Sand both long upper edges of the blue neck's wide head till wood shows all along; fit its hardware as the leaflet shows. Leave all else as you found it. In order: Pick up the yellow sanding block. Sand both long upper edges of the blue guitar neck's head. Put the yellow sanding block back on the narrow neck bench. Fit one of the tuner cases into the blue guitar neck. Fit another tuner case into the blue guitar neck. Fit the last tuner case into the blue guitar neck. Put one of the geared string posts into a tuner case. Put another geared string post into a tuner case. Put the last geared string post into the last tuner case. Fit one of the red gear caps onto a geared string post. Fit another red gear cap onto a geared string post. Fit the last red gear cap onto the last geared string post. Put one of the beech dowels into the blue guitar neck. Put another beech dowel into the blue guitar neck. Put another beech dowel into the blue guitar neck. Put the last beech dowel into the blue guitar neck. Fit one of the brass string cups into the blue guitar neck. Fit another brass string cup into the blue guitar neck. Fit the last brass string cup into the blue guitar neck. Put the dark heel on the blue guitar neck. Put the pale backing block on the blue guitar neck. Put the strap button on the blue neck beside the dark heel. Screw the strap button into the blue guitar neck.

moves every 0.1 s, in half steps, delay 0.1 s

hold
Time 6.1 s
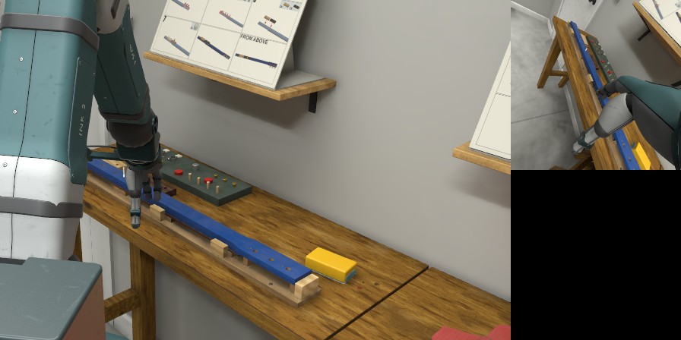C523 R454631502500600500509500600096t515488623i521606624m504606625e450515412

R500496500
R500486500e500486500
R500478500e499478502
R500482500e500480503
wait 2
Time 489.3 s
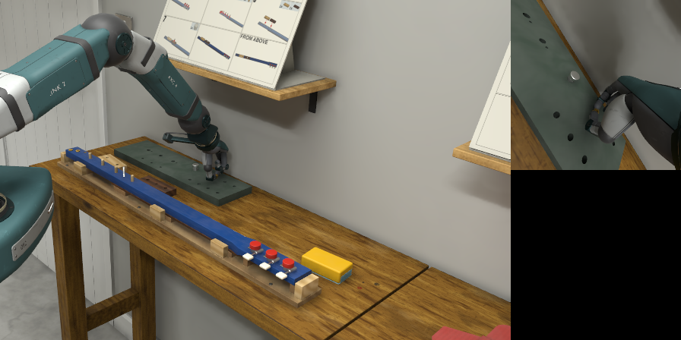C523 R483665614509600499542497591001t518534606i519556607m507544567e434559527

R500470500t500503499i500497499m500501498
R485458503502498499500m500501498
R458462506500494500500t500502499i500498499m500501499
R428474511500488500500m500500501
R404484518500484500500
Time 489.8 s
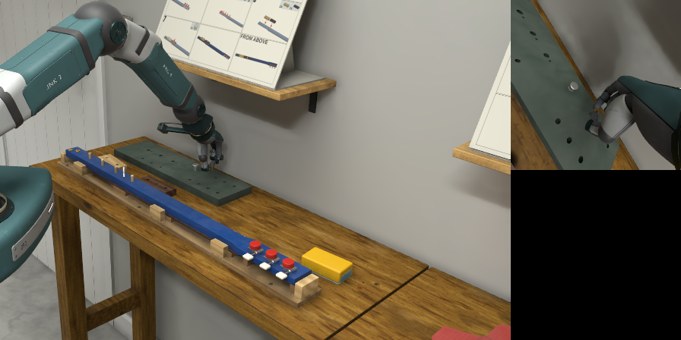C523 R473658615510600500537497593001t518534606i519556608m507545565e429552526

R388490519500482500500m500499502
R383492520500482500500
R383492520500480500500
R385494521498480501500
R383492522498480501500
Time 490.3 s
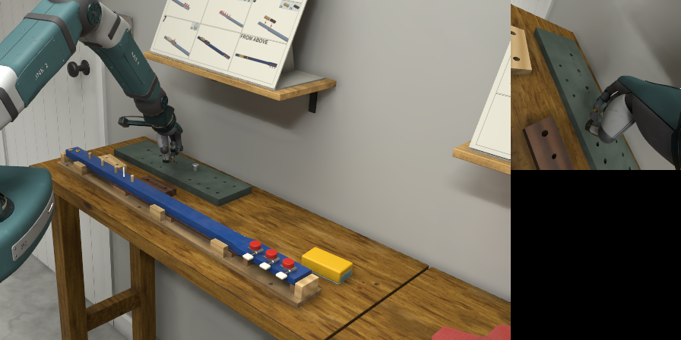C523 R444656620510600501521497598001t518534606i519556608m507544567e417545528

R382492521500480500500
R382484521500480500500
R385474521501482502500
R385472521501482502500
R383480520500480500500
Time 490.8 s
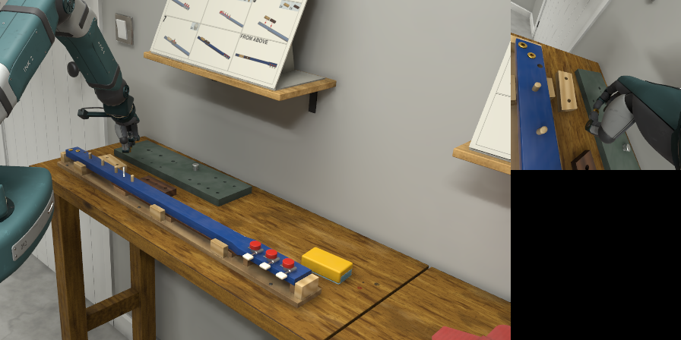C523 R416651626509599504504496600001t518534606i519556608m507544567e404542529

R385490518498480501500
R388498519498482501500
R409508515500486500500
R442524507500490500500
R471524503
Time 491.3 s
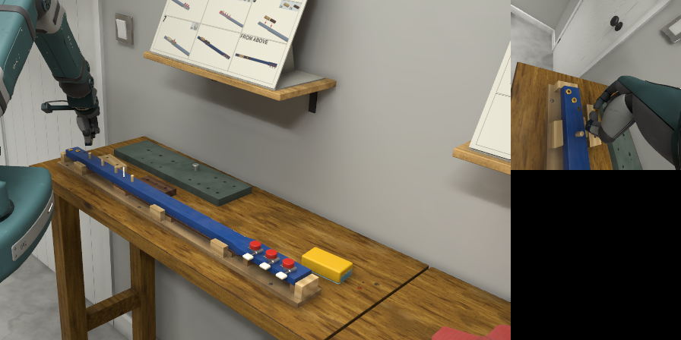C523 R395652629509600504491497600001t518534606i519556608m507544567e394543531

R488514501
hold
hold
hold
R497504499504500499500
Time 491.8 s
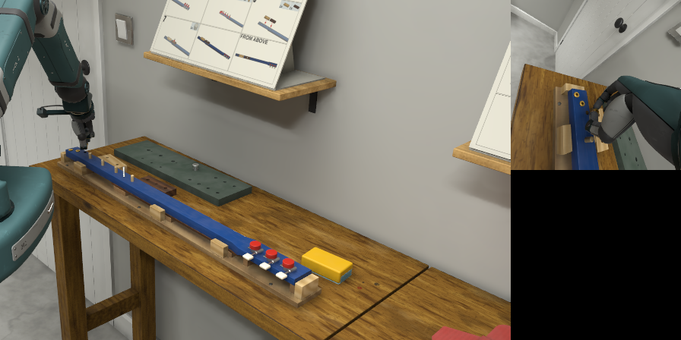C523 R394654629509600504491497600001t518534606i519556608m507544567e394544532

R496506501507500500500
R494508499508500502500
R496506501508500502500
R497510499507500500500
R497510499
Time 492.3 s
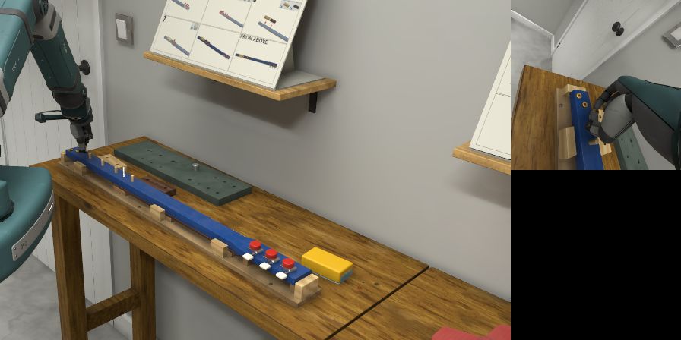C523 R393656630508599510491490599001t518534606i519556608m507544567e393545532

R498508501503500501500
R498502501
R500500500
R502500499
hold
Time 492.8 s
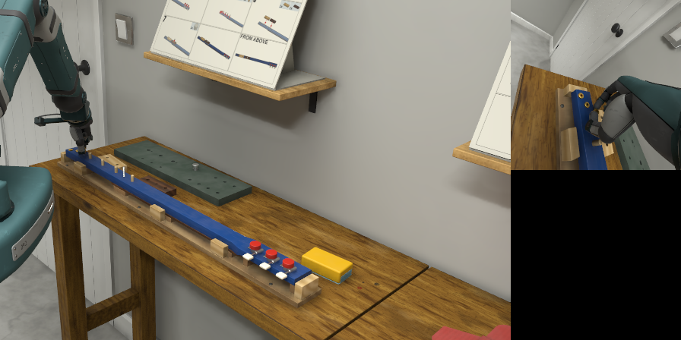C523 R392657630508599512491489599001t518534606i519556608m507544567e393546533

R502500499
R501500497
hold
hold
R499500498
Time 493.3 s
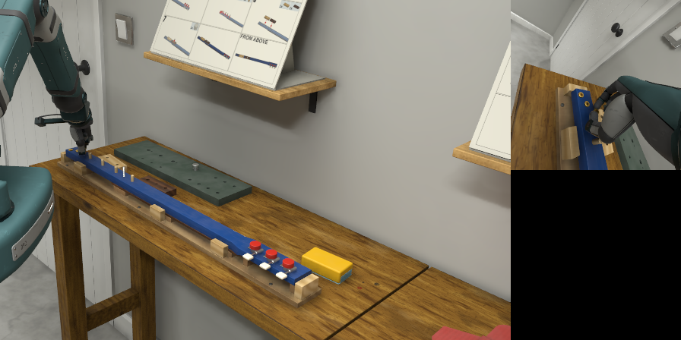C523 R392657629508599512491489599001t518534606i519556608m507544567e393545533

hold
R497500499
R498500501
R499502503
hold
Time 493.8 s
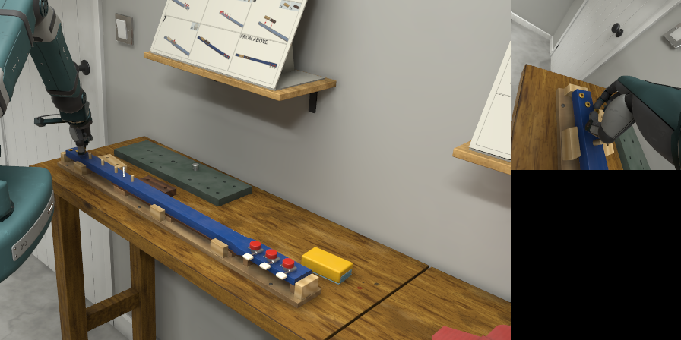C523 R392657630508599511491489599001t518534606i519556608m507544567e393546533

R503500501
R502500499
hold
R499502498
R500502500
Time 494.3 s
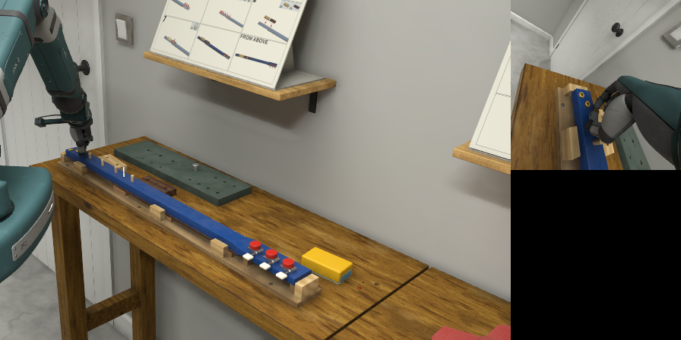C523 R392657630508599511491489599001t518534606i519556608m507544567e393546533

hold
hold
hold
Rt500501500
Rt500501500i500499500
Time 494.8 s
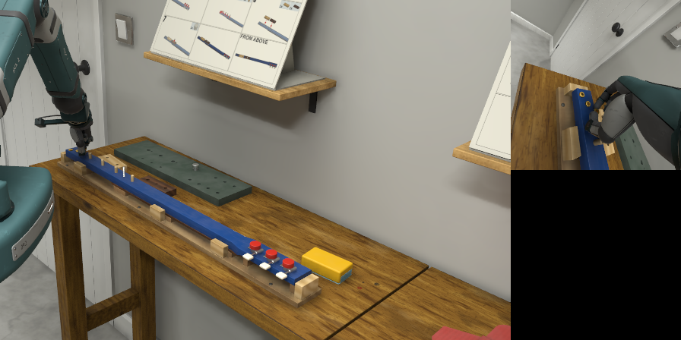C523 R392657630508599511491489599001t518534606i519556608m507544567e393546533

Rt500498500i500502500
Rt500495501i499505500
Rt500495500
Rt500497500i499505500m500500501
Rt500500499m500500503
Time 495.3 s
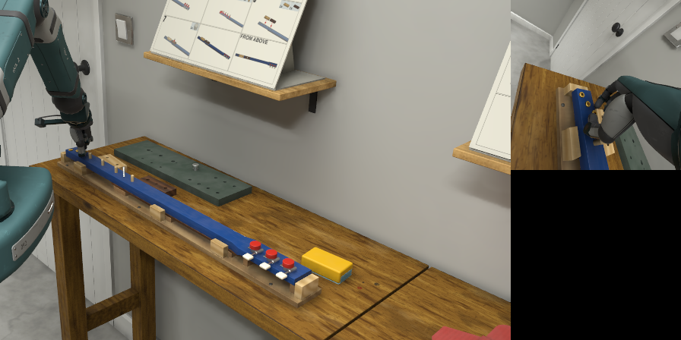C523 R392657630508599512491489599008t518529606i518562608m507544567e393546533

Rt500501500m500500504
R502496499m500500505
R502490499
R503484498m499500503
R508486497500502500500
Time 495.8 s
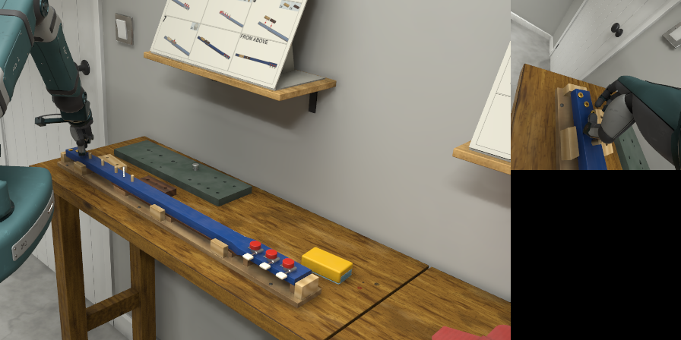C523 R393656630508599512491489599008t518530607i518564608m507543573e393545532

R509490499
Rm500500501
hold
hold
R494502499
R492506498500498500500t500505500i501495500
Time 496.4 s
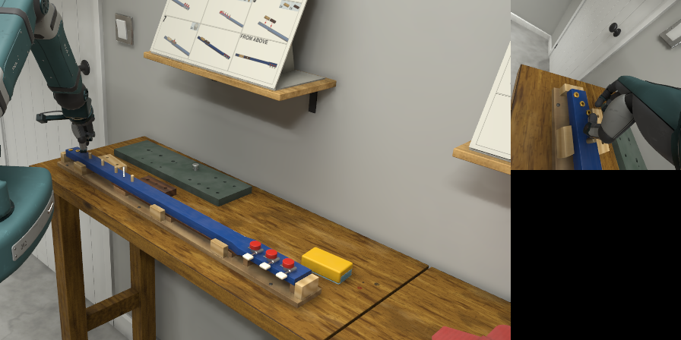C523 R394655629508599512492489599008t518530607i518564608m506543574e394544532

hold
R497502499i501495500
Rt500502500i501494500
hold
Rt500501500i500494500
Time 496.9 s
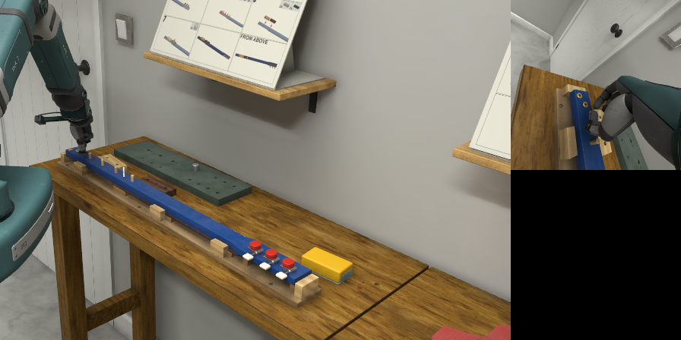C523 R393655629508599512491489599000t518535607i519556608m506543574e393545532

Rt500502500i500495499
Rt500503500
Rt500503500
R499506498t500504500
R499512498t500505500
R500514500t500502500
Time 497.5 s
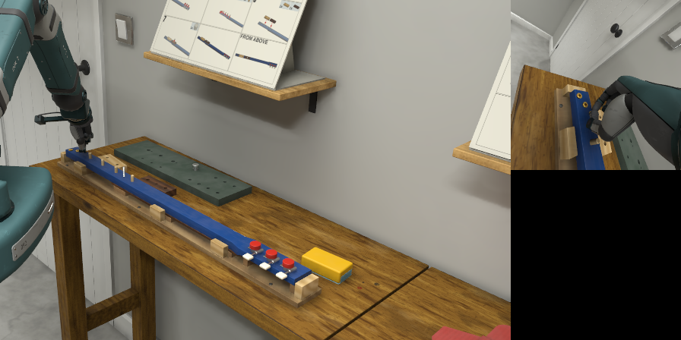C523 R392657629508599511491489599000t518540607i519552608m506543574e393545532

R502514499t500502498i500497498m500500499
R502518499t501507495i502491495m500500497
R502522499t502514491i503486491
Rt503518489i504483489m500500497
Rm500500497
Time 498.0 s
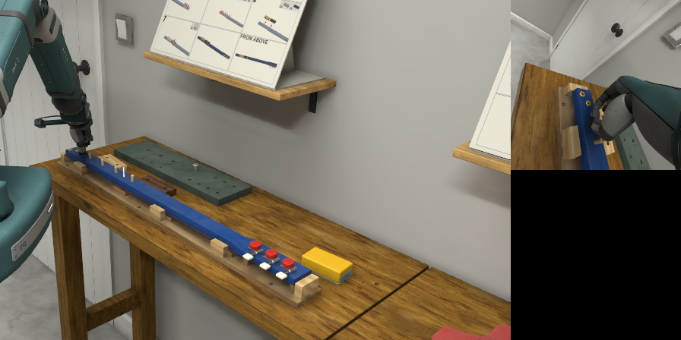C523 R392658629508599512491488599000t518540605i520550606m506543571e393546533

Rm500500497
Rm500500497
R503516501m500500497
R503502501m500500497
R503484501m500500497
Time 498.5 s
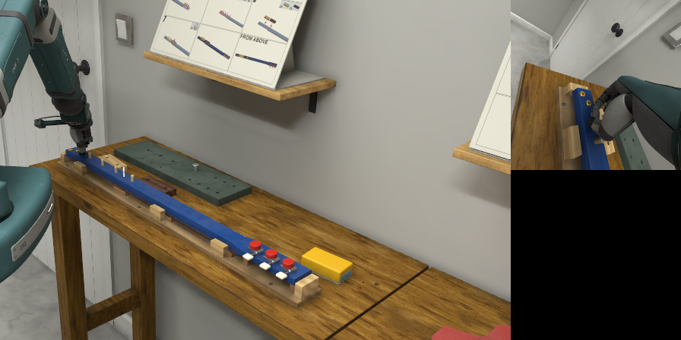C523 R392657629508599512491489599000t518540606i519550607m506544566e393546533

R501458502m500500497
R500436500t503519488i504484488m500501498
R499440498
R500458500m500501499
R500480500t503517489i504485489
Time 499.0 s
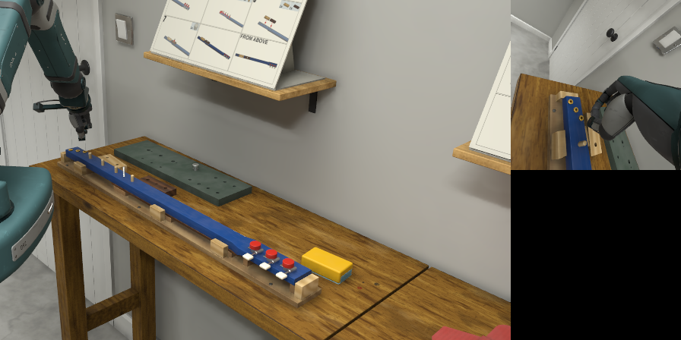C523 R393645629508599512491489599000t518541607i519550608m506545563e393539528

Ri503486489
Rt502515490i503487490m500501499
Rt502511492i503491493m500501498
Rt501507495i501494496m500501497
Rt501503497i501498498
Rt500500499i500501500
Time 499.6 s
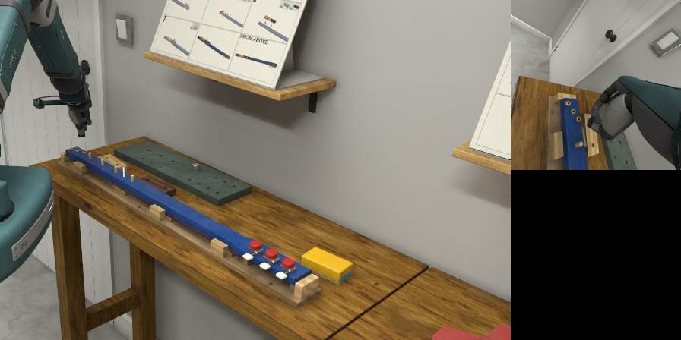C523 R392645629508599512491489599000t518540606i519550607m507546560e393538528

Rt500497502i499505505
Rt500483514i496523517m500499503
Rt498464519i496543518m500497507
Rt498455514i498546510m500498512
Rt498463504m500499507
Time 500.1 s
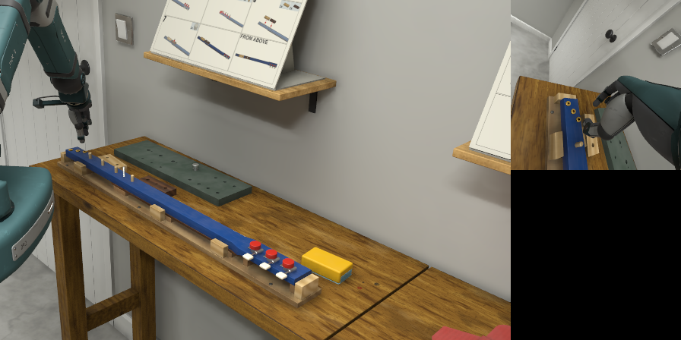C523 R392645629508599512491489599054t516500625i515597626m507543569e393538528

Rt499481498i500514497m500500506
Rt500492498i500506498m500500504
Rt500497499
R503498498t500509501i500495502
R516500492499506503500t500513501i500487501
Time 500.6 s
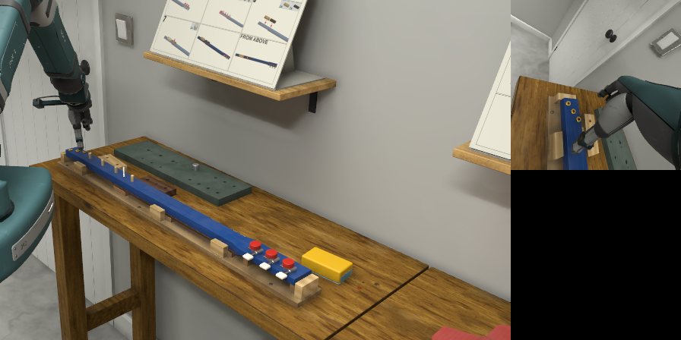C523 R393645629508599512491489599068t516489623i515603625m507543574e393538528

R532500483499512506500t500515501i500488501
R553502472499520510500t500512500i500489500
R568502462499528513500t500513500i500490499
R579502457498532516500t499513500i499490500
R583498455498534516500t500511500i500489500
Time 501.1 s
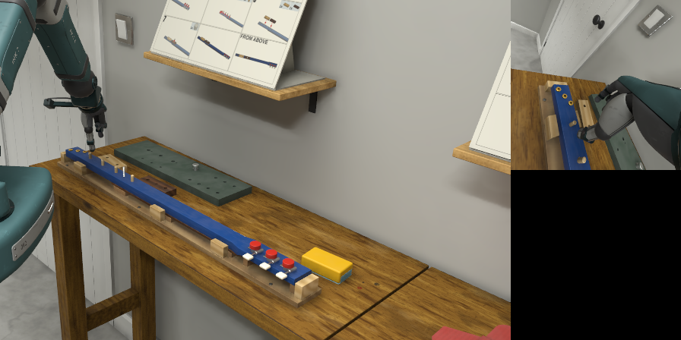C523 R408645621500600510514490599034t515513624i515582625m506543574e399535525

R584494454498534516500t500504500i500496500
R584488454498534516500t501514498i501486498m500500498
R586486453500534514500t500501500i500496500m500500501
R587488454500534514500t501514498i502484497m500500498
R586494453500534514500t499495501i499504501m500500501
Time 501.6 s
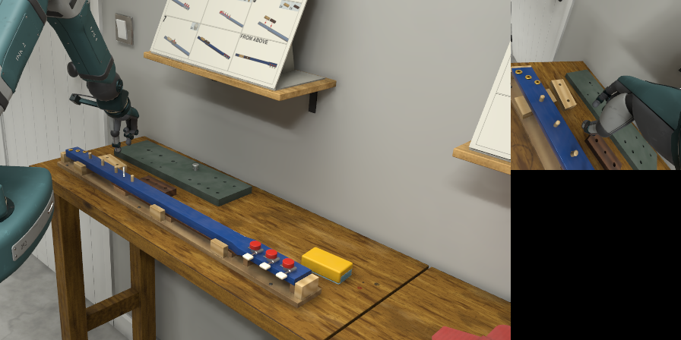C523 R426643610490599511541494591019t516522624i516570625m507543573e408529518

R586498453500534514500
R584508454502534513500
R581516456502534513500t500497500
R561532465502526511500i500501500
R536542479502516506500
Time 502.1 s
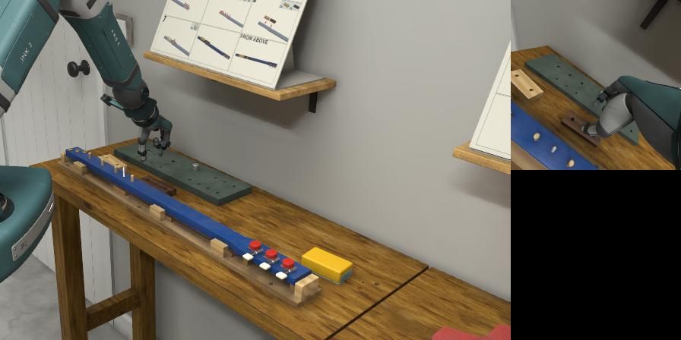C523 R445646600482597517566499575026t515518624i515575626m507543574e416529515

R513546491
R503538498
R499524498
R500508500
hold
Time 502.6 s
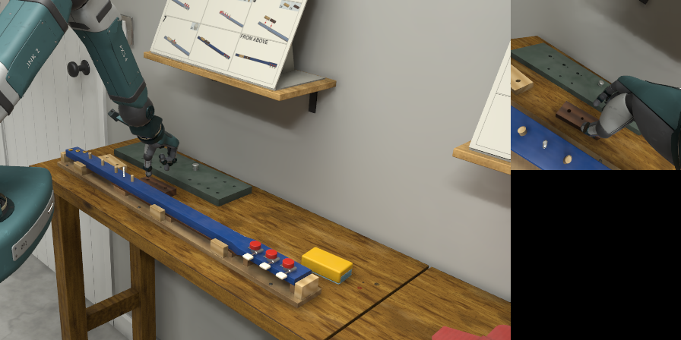C523 R447654599481597517568500574026t515518624i515576626m507543574e418533518

hold
R497514502500498500500
R493528507
R492538510498498501500
R496540508500498500500
R499534506
